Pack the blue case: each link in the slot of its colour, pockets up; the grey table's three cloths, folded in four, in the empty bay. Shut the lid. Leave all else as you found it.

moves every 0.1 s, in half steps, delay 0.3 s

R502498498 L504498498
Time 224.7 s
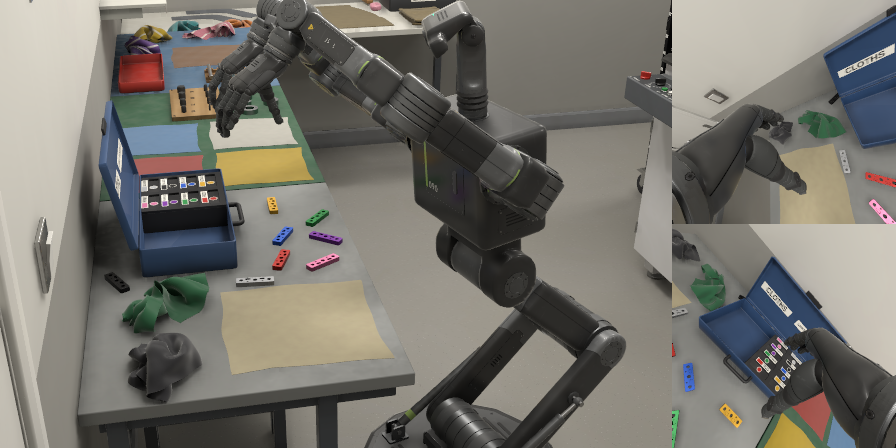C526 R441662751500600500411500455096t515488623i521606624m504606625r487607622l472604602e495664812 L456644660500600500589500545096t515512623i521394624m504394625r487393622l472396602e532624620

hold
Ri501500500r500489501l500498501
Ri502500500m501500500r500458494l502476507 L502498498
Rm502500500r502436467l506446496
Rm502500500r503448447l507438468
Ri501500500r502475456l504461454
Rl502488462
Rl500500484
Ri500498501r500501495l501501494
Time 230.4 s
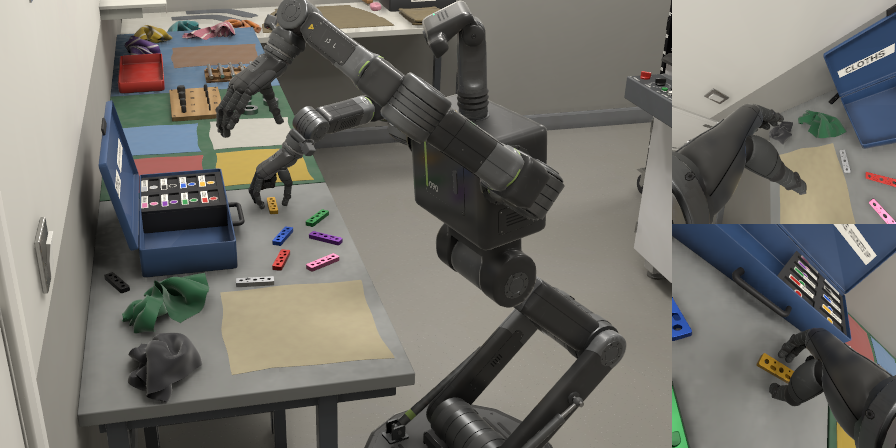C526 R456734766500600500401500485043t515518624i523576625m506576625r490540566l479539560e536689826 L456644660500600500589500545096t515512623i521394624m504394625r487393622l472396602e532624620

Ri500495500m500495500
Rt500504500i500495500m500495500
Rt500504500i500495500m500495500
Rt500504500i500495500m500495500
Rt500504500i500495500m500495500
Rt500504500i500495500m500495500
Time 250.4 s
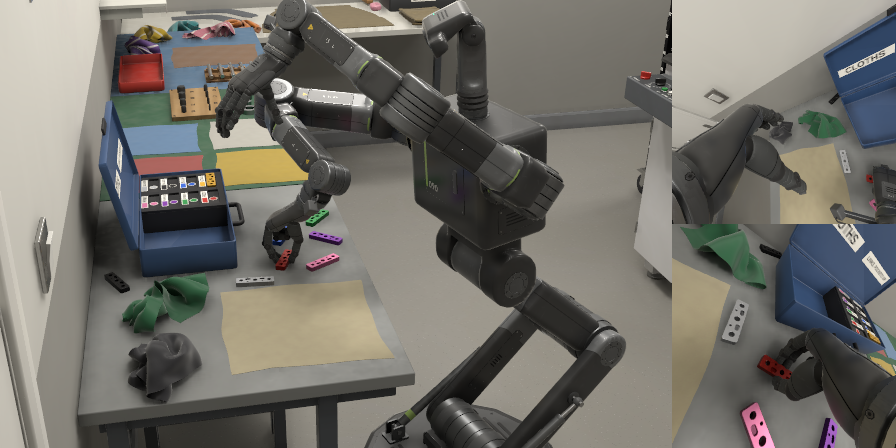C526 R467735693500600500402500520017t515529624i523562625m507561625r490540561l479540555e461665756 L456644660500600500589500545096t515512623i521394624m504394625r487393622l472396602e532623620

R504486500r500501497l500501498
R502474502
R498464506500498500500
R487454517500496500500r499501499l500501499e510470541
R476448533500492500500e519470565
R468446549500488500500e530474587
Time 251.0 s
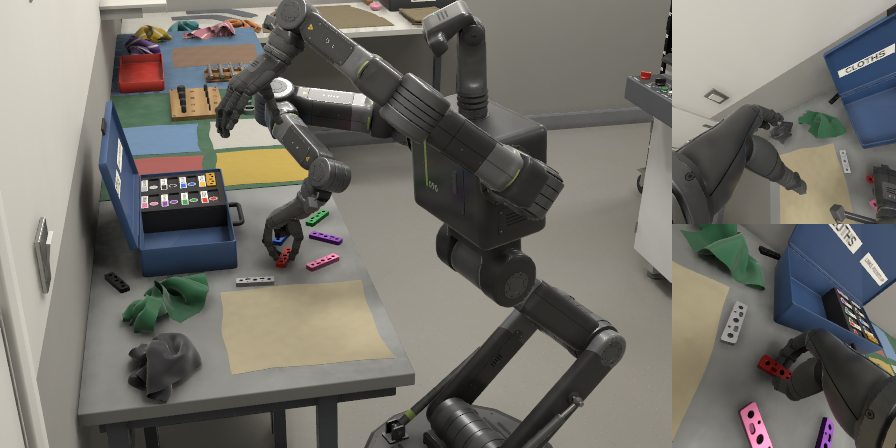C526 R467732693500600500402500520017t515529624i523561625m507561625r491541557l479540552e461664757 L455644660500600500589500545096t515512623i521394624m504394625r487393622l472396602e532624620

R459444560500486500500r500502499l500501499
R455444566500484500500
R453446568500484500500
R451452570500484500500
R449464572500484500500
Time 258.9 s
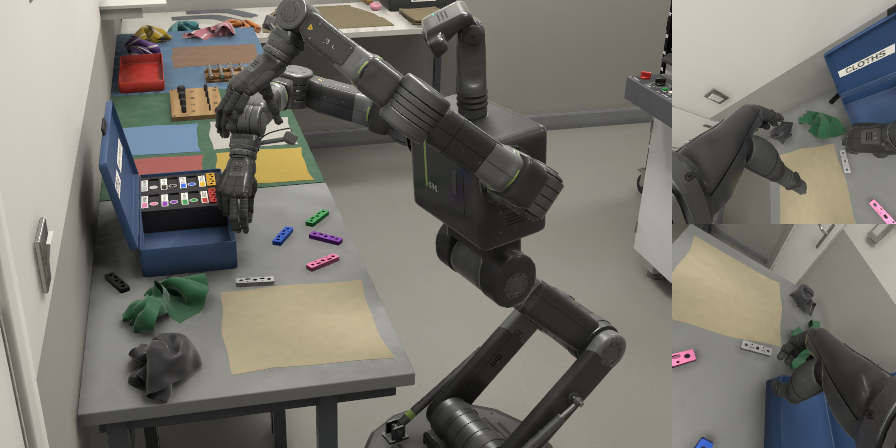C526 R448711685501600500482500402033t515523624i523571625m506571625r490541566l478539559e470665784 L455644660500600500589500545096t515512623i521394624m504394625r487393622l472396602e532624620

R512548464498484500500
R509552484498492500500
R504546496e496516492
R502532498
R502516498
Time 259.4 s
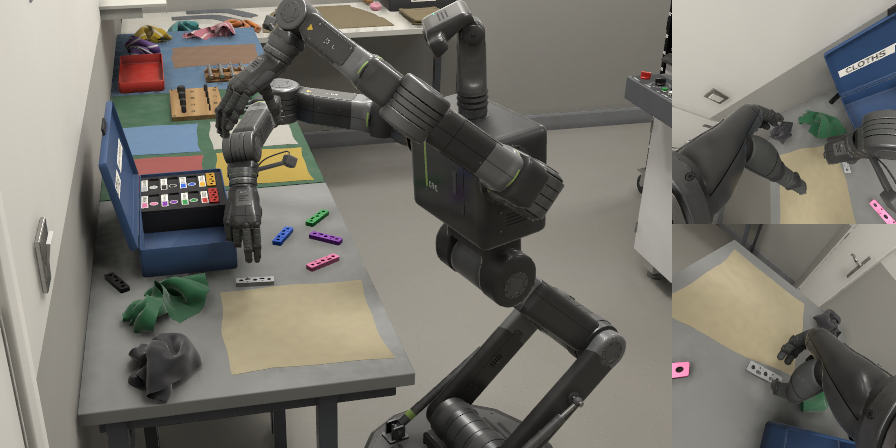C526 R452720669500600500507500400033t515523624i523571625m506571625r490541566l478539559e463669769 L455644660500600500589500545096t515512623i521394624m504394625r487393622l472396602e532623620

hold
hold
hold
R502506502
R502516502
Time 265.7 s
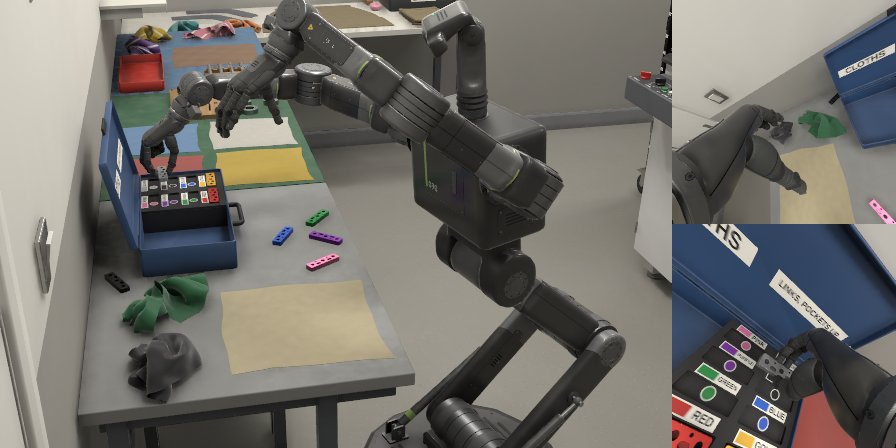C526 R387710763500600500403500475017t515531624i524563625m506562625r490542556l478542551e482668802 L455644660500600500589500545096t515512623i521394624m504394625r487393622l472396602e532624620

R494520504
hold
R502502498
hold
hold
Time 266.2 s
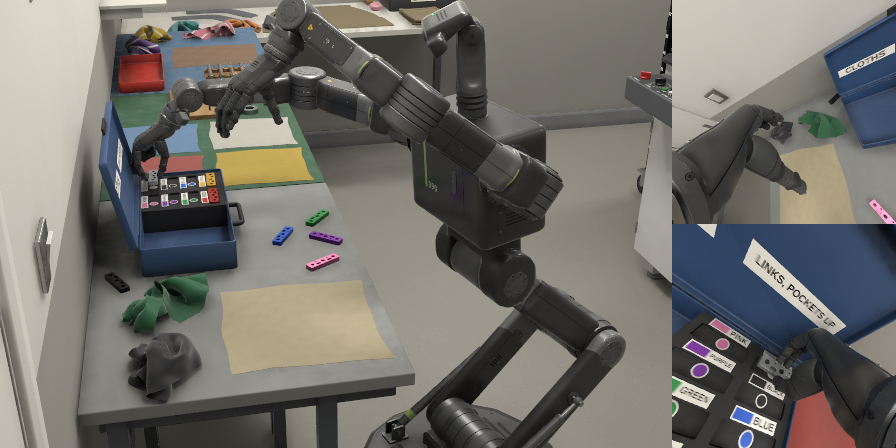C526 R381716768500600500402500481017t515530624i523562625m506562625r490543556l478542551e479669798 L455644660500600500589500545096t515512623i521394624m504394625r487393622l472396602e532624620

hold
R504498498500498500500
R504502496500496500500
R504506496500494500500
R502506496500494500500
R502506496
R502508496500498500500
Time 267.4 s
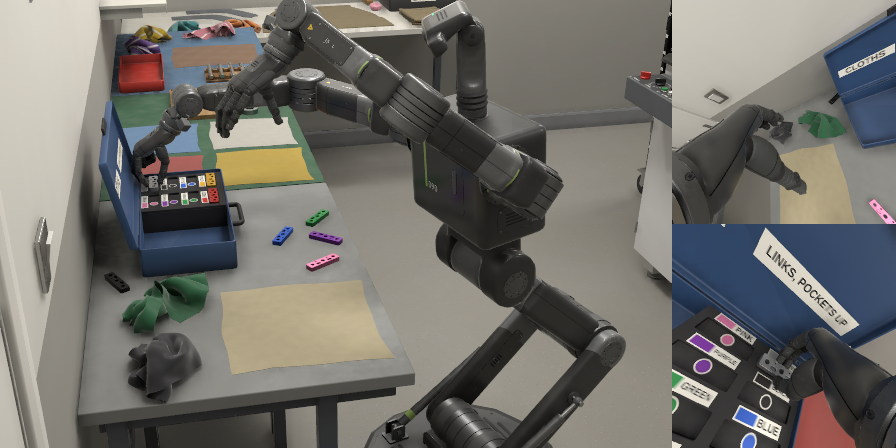C526 R381719767500600500403500476017t515530624i523562625m506562625r490543556l478542551e479670798 L455644660500600500589500545096t515512623i521394624m504394625r487393622l472396602e532624620

Rt500512496i500495498m500493497
Rt500504499i500498500m500498499
Rt500499500i500501500m500501500
Rt500499500m500501500
Rt500498500i500502500m500502500
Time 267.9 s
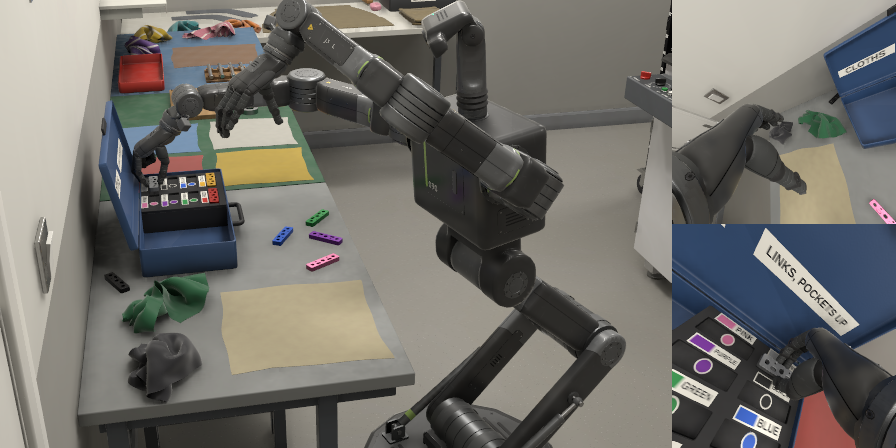C526 R381719767500600500403500476017t514530624i523562625m506562625r490543556l478542551e479670798 L455644660500600500589500545096t515512623i521394624m504394625r487393622l472396602e532624620

Rt500498500i500502500m500503500
R502498498t500496500i500504500m500505500
Rt500495500i500502500m500505500
Rm500506501
Rt500498500m500506501
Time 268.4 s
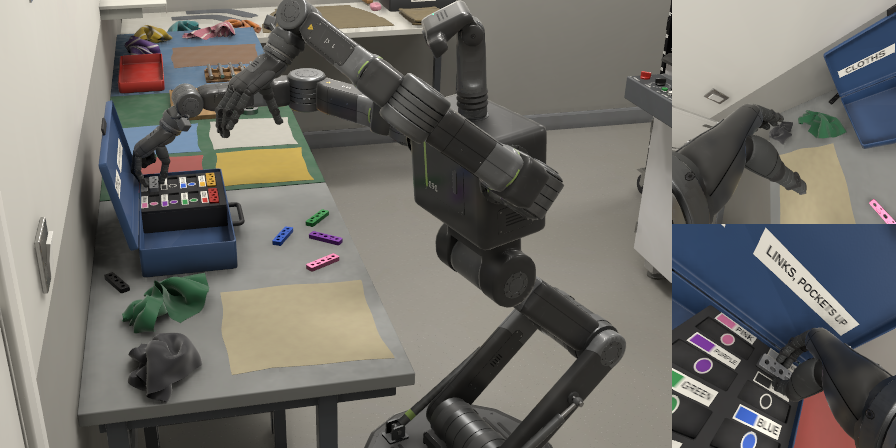C526 R381719767500600500403500476022t514528624i523565625m506564625r490543556l478542551e479670798 L455644660500600500589500545096t515512623i521394624m504394625r487393622l472396602e532624620

Rt500501500m500506501
Rt500501500m500506502
Rm500506502
Rm500506502
hold
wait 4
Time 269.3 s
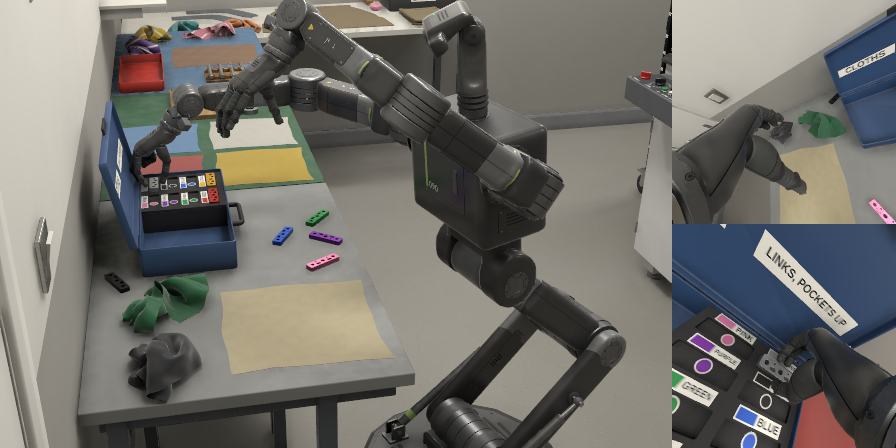C526 R381719767500600500403500476028t514524624i523567625m506568625r490543556l478542551e479670798 L456644660500600500589500545096t515512623i521394624m504394625r487393622l472396602e532624620

R502492498e500490498
R504482498
R508468494
R516458491m500499500r500498502l500499502
R525452485i500501500m500498499r500499504
R533454479500498500500t501501500r500497505l501498505
R531464481i501502500r500499506l500499504
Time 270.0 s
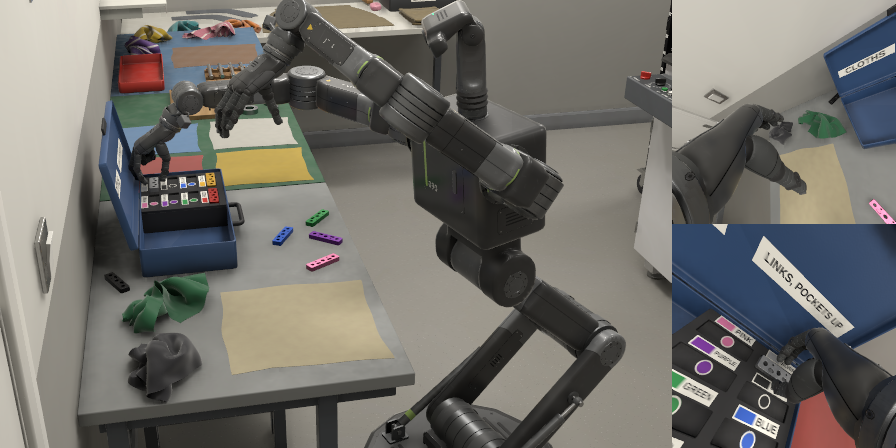C526 R381716767500600500403500476030t514524624i523567625m506572626r490543556l478542551e479669798 L455644660500600500589500545096t515512623i521394624m504394625r487393622l472396602e532624620

R525474485m500499500r500500504l500500503
R519482487r500500504l500500502
R517484489r500500502
R512488493r500500502l501500501
Rr500500502l501500501
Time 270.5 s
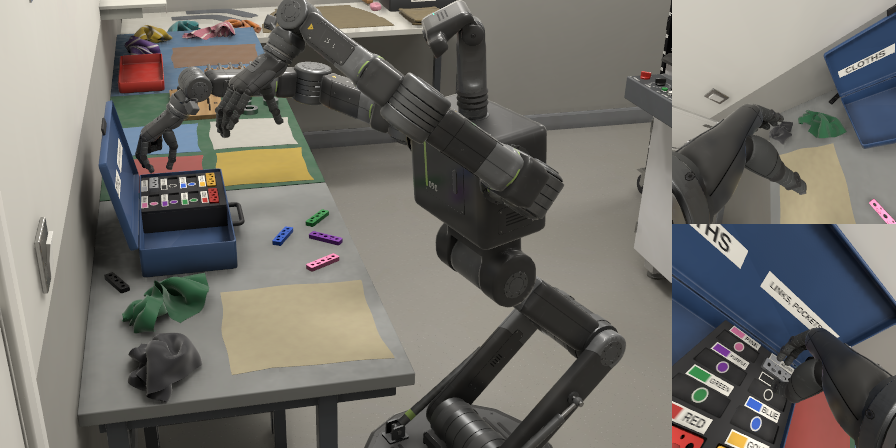C526 R387707763500600500403500475029t515525624i524569625m506569625r490540563l478540556e482667801 L456644660500600500589500545096t515512623i521394624m504394625r487393622l472396602e532624620

hold
Rr500500501l500499501
hold
Rt500499500i500502501
Rt500491502i499511503m499491494
Rt500478502i497522502m499478477
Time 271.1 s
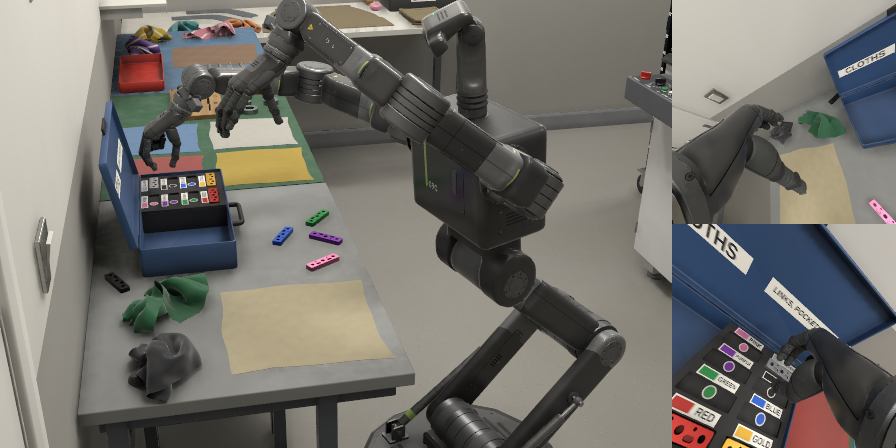C526 R389705762500600500403500475029t515525624i524569625m506569625r490540566l478539559e483667802 L455644660500600500589500545096t515512623i521394624m504394625r487393622l472396602e532624620

Rt500471500i494528499m500477462
Rt500472497i494526496m501486462l501500501
Ri494516496m501497475
Rm500498489
Rt500497499m500499494
Rm500499496
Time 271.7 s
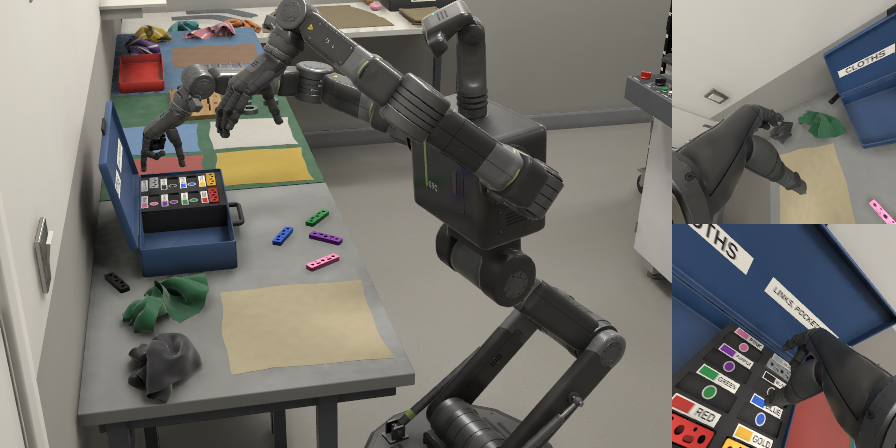C526 R389705762500600500403500475060t515497625i519599626m506544588r490540566l478539559e483667802 L455644660500600500589500545096t515512623i521394624m504394625r487393622l472396602e532624620

R506496490t500505501i499495501
R511494476502498502500t500510501i500489501
R518492459506496502500t500515501i500488501
R527490443508496502500t500513500i500492499
R533488427508494502500t500512500i500491499
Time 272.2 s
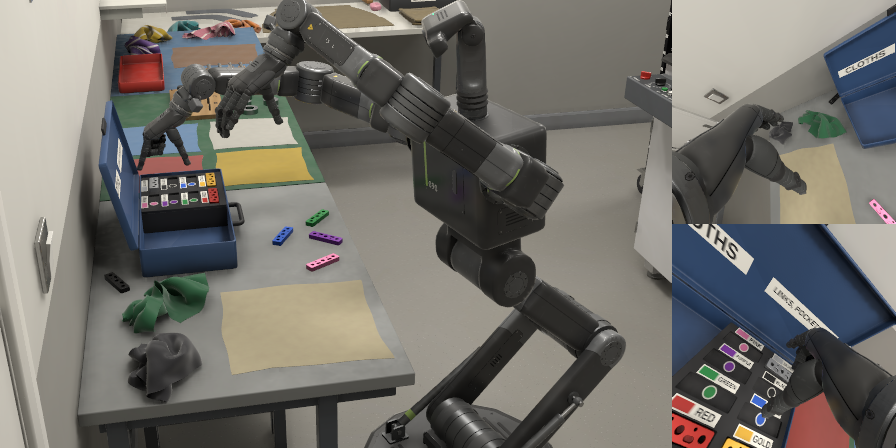C526 R390705761500600500403500475069t515489623i515603625m506543575r490540566l479539560e483667802 L455644660500600500589500545096t515512623i521394624m504394625r487393622l472396602e532624620

R538488414508494502500t500513500i500489500e485486485
R540488406510492502500t500514500i500487500e481484479
R541486402510492502500t500501500i500498500e477482471
R543488402510492502500t500504500i500495500m500500499r500500499l500500499e474484465
R540486404510492502500t500499500i500498500l500499500e472478459
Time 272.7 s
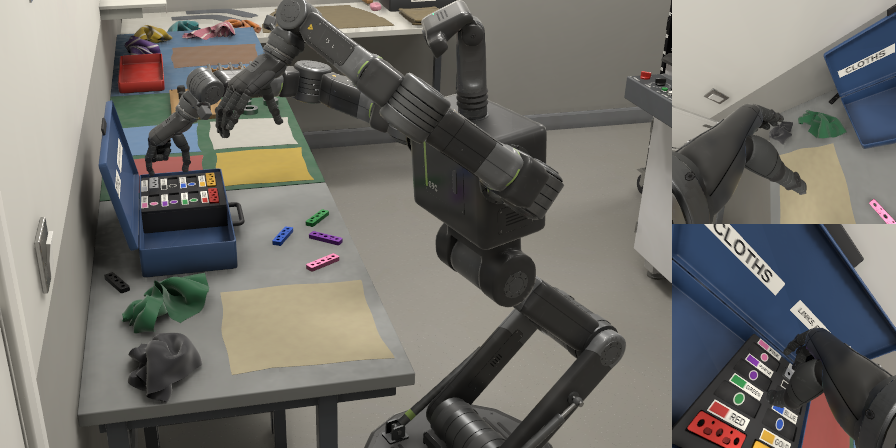C526 R396704747498600506404499472040t515509624i515585625m506543575r490540566l479539560e481665800 L455644660500600500589500545096t515512623i521394624m504394625r487393622l472396602e532624620

R539488402512492503500t500503500i500495500l500499500
R533490399512492505500t500504500i500496500l500500501
R525498399512490505500t500505499i500494499l500501500
R517502397514488507500t500501500i500498500m500500501
R509504394516488509500t500503500i500497500e464480412
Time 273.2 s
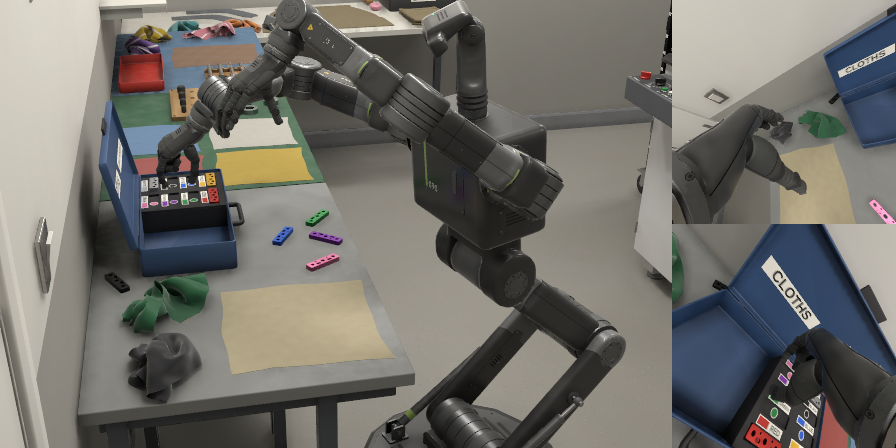C526 R406701723494599514406500465029t515516624i515577625m506543574r490540566l479539560e474660790 L455644660500600500589500545096t515512623i521394624m504394625r487393622l472396602e532624620

R507504394516488509500t501508499i501492499m500500498r500500498l500500498e466480404
R509504394516488509500t500501500i500501500m500501500r500500501l500499500e470484403
R509506394514488507500t500498500r500500501e478490403
R509506396514488507500i499505501
R507506398514488509500m500500501
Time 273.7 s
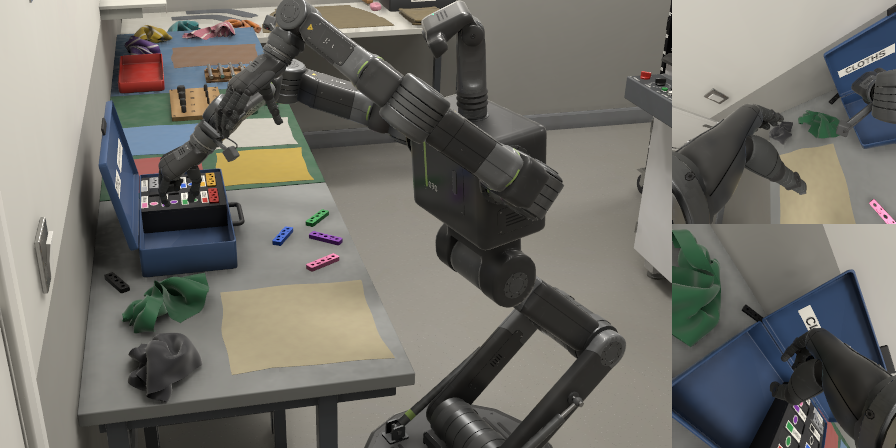C526 R410702697487596526410499456021t515522624i515571625m506543574r490540565l479539559e466655770 L455644660500600500589500545096t515512623i521394624m504394625r487393622l472396602e532624620

R498510406514488509500
R482520419512490509500
R459532440510492506500
R438542461506492504500e501528436
R423548476504492504500
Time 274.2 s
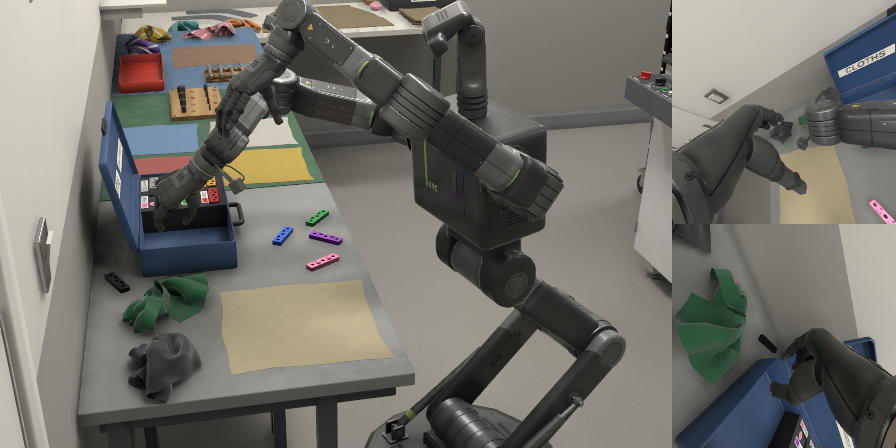C526 R410704671477591536415500447024t515520624i515574626m506544574r490540566l478538559e462654744 L455644660500600500589500545096t515512623i521394624m504394625r487393622l472396602e532624620

R421552482504494504500
R430550489502494504500
R444546499
R458540508500498504500
R471530511
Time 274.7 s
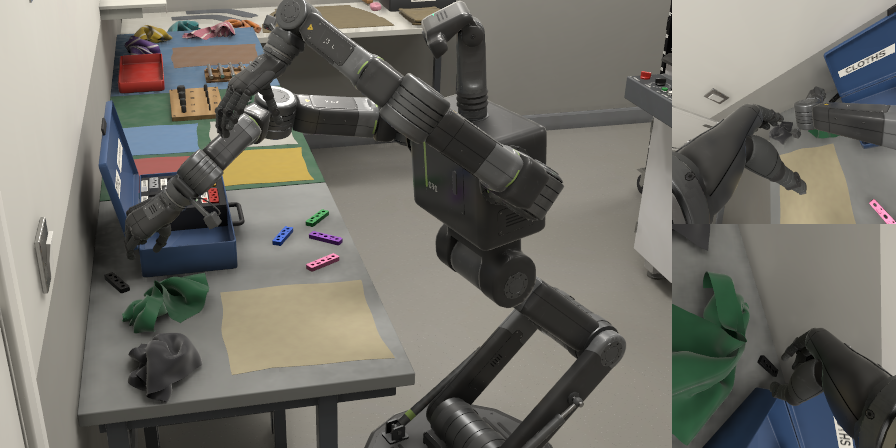C526 R395715660472587540419501442024t515520624i515574626m506544574r490540566l478538560e463663726 L455644660500600500589500545096t515512623i521394624m504394625r487393622l472396602e532624620

R484518509
hold
R502500502
hold
hold
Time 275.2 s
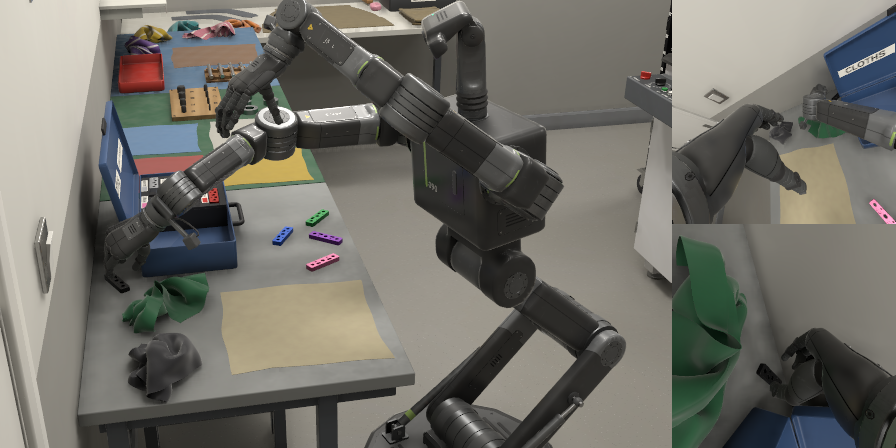C526 R384725661470587540420500440024t515520624i515574626m506544574r490540566l478538560e464671720 L455644660500600500589500545096t515512623i521394624m504394625r487393622l472396602e532624620

hold
R498504504
R496512510500498500500
R491518514
R491520516500498500500
R491524516500498500500
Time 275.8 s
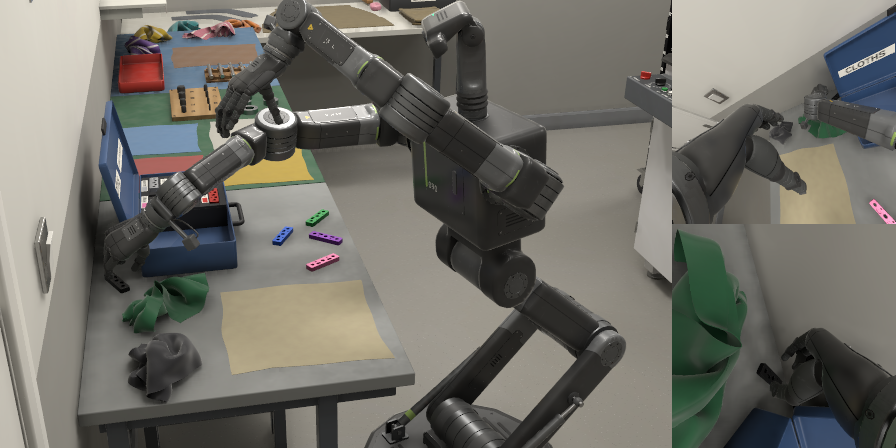C526 R384725662470587540420500440024t515520624i515574626m506544574r490540566l478538560e464671720 L455644660500600500589500545096t515512623i521394624m504394625r487393622l472396602e532624620

R491524516
R493522512
R498520508
R500512504
R502502502
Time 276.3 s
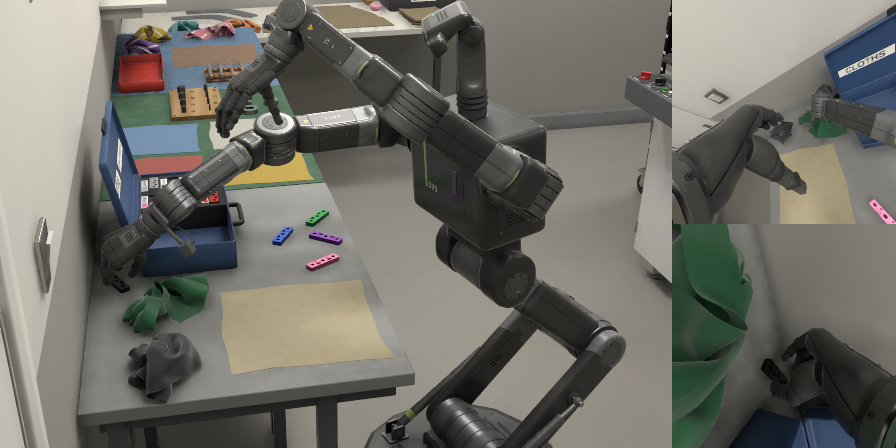C526 R381732665469587539421500439024t515520624i515574626m506544574r490540566l478538560e463675722 L455644660500600500589500545096t515512623i521394624m504394625r487393622l472396602e532624620

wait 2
Rt500503500i500496500
Rt500505500i500494500
hold
Rt500504500i500493499
Rt500504500i500493499
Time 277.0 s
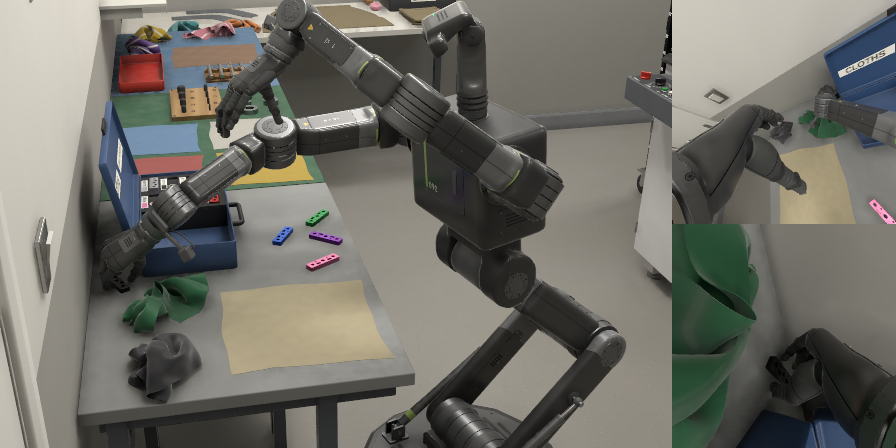C526 R380734666469587539421500439024t515520624i515574626m506544574r490540566l478538560e463677722 L456644660500600500589500545096t515512623i521394624m504394625r487393622l472396602e532624620

hold
Rt500504500i500496500
Rt501504500i501496500
Rt501504500
Rt501504500i501495500
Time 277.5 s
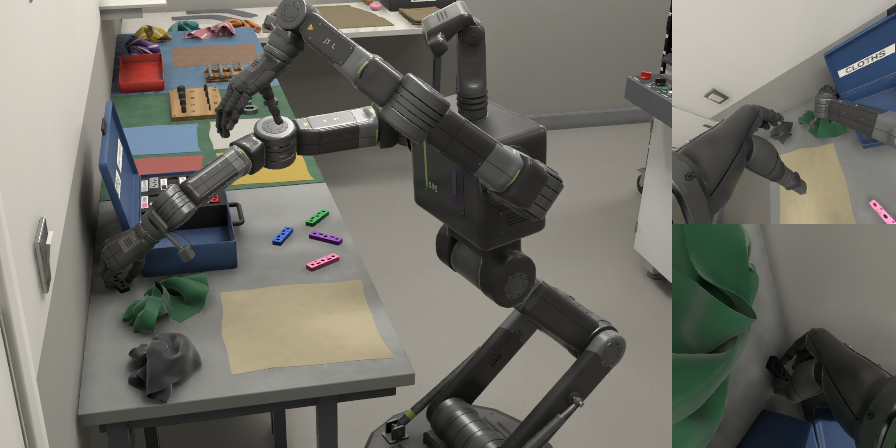C526 R380735666469587539421500439014t514526624i515566625m506544574r490540566l478538560e463677722 L455644660500600500589500545096t515512623i521394624m504394625r487393622l472396602e532624620

Rt500499500i500499500
Rt501507498i501491498m500500499r500500499l501501499
Rt502516495i503483494m500500497r500500497l501501498
Rt502523492i504478491l501501497
Rt502521493m500500497r500500497
Rt502522493i503479492m500500497r500500497l500500498
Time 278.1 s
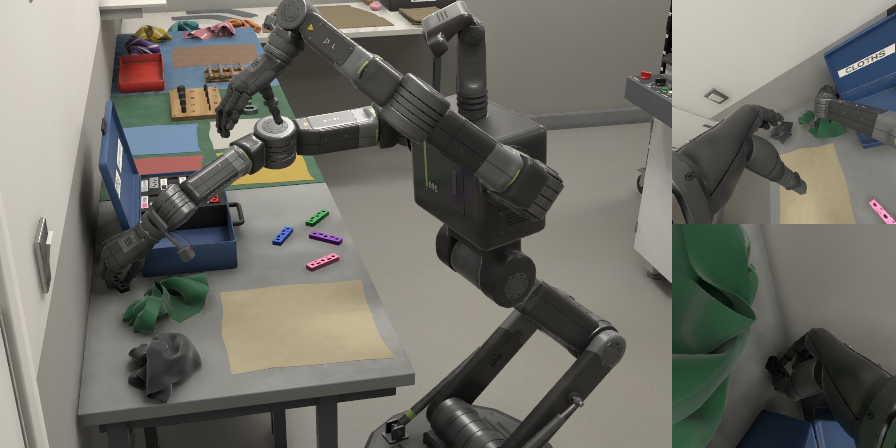C526 R380734666469587539421500439010t515529624i515564626m506544574r490540566l479539559e463677722 L455644660500600500589500545096t515512623i521394624m504394625r487393622l472396602e532624620

Rm500500497r500500497l500500498
Rt502522492m500500497r500500497l500500498
Rm500500497r500500497l501501498
hold
R504496498m500500497r500501497l500501498
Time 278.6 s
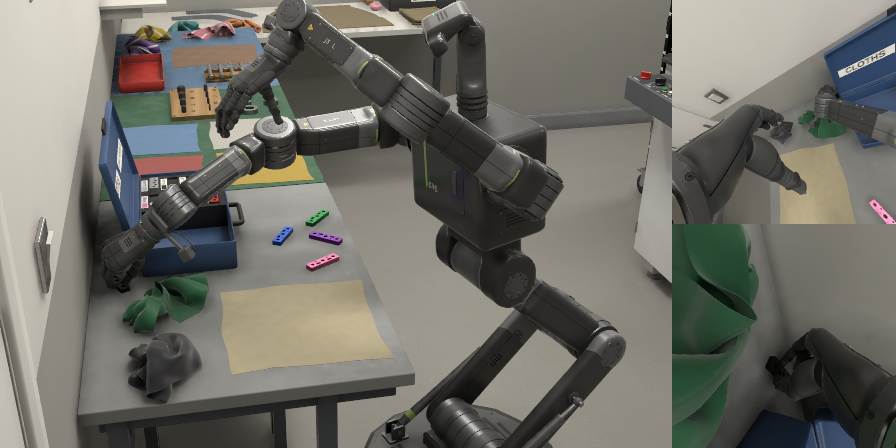C526 R380735666469587539421500439007t515531624i515562625m506544570r490540561l479540556e463677722 L456644660500600500589500545096t515512623i521394624m504394625r487393622l472396602e532624620

R504492496
R508484490t502518494i503482493m500500497l500500498
R515472485t501511497i502488496r500501499l500501498
R519464479t501509498i502490497m500501498
R521462477r499501499e505476486
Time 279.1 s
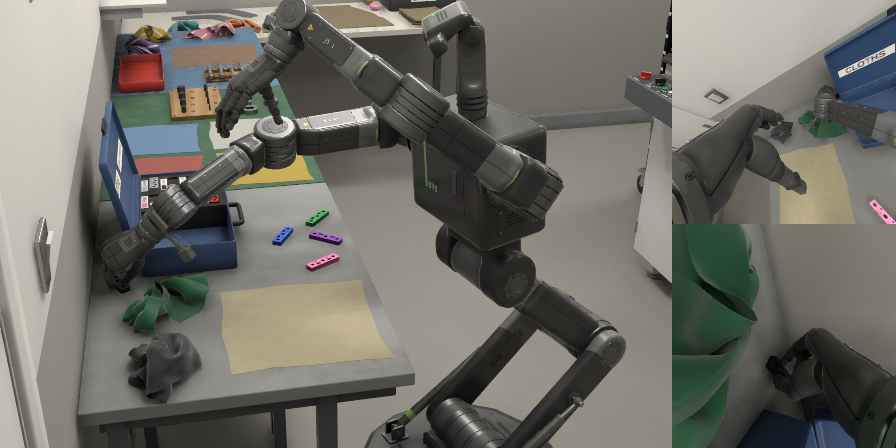C526 R380734666469587539421500439007t515531624i515562625m506544565r490541557l479541552e463677722 L455644660500600500589500545096t515512623i521394624m504394625r487393622l472396602e532624620

R521468477r499501499
R519470477r499501499
R517478481
R513478485
R510484490
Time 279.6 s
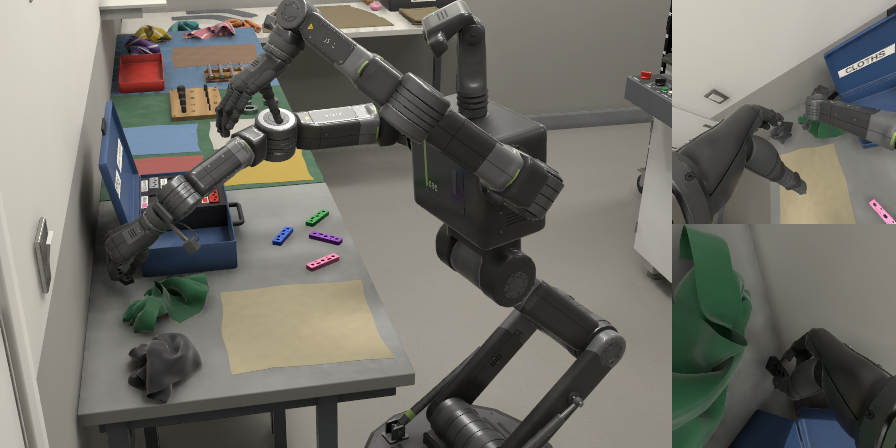C526 R384727661469587539421500439009t515530624i516562625m506545563r490542556l478542551e464672721 L456644660500600500589500545096t515512623i521394624m504394625r487393622l472396602e532623620

hold
hold
R502496500
hold
R504494500
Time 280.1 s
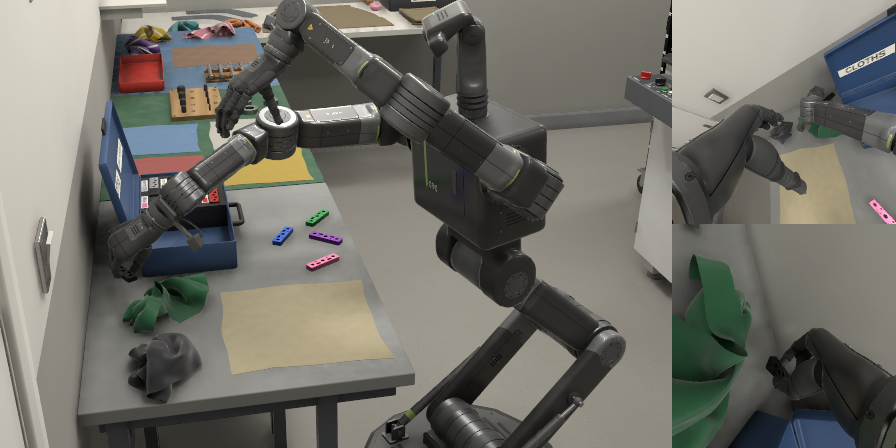C526 R387724658469587539421500439009t515530624i516562625m506545563r490543556l478542550e464670719 L455644660500600500589500545096t515512623i521394624m504394625r487393622l472396602e532623620

R512484499
R522472499
R534456498
R544446498
R554444504500502500500t502512497
R559448517500504500500t502514496i501487496e496456538
R563458533500508500500t502516495i502485495e498456550
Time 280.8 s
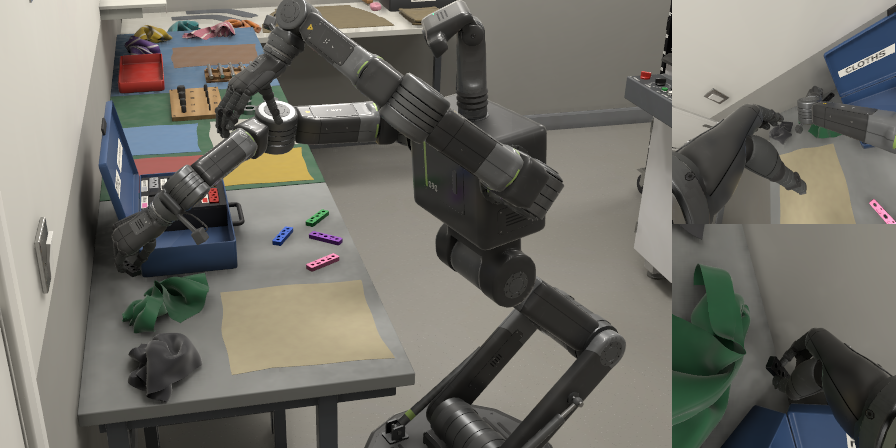C526 R390719658469587539421500439009t515530624i516562625m506545563r490543556l478542550e464667722 L455644660500600500589500545096t515512623i521394624m504394625r487393622l472396602e532623620

R566468545500510498500t502518494i502483494
R566474551502512498500t502520493i503481493
R562476555502512498500t503522492i504479492
R547482560502512498500
R531488567500514498500t502521492i504478492
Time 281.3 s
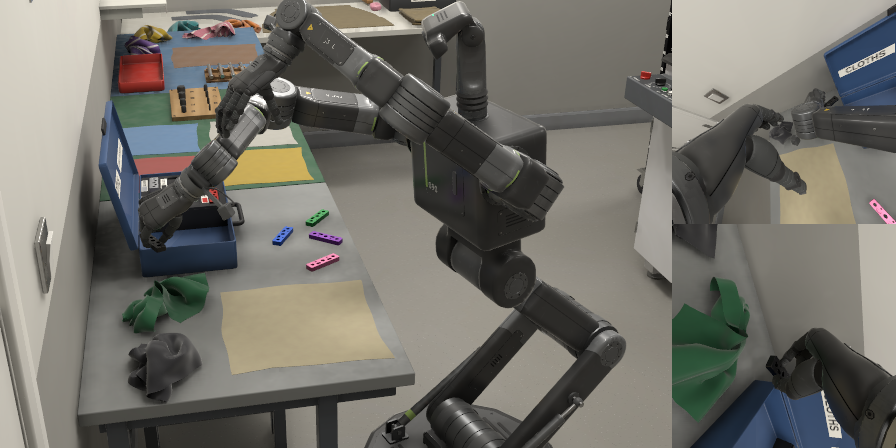C526 R404708663470587540419499442008t515531624i515562625m506545563r490543556l478542550e462656734 L456644660500600500589500545096t515512623i521394624m504394625r487393622l472396602e532624620

R511496577500514500500e501494560
R496500584500512500500e505498562
R490502588502512498500t502517494i502481493r500501500e507502564
R490502586502512498500t501510497i500488496e509504562
R490500584500512500500t501508498i500490497e511506563
